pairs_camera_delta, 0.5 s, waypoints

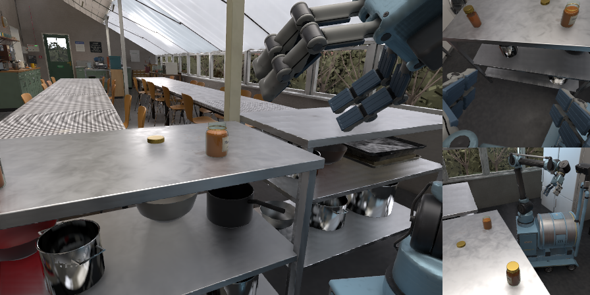R 92 -51 302, -57 49 66, 81 19 56, 120. Camera 277, 2 -95 -30

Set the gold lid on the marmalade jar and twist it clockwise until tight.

position x=-70 y=-18 z=+138 rotation rx=-17.8 ry=+18.4 rz=-4.1
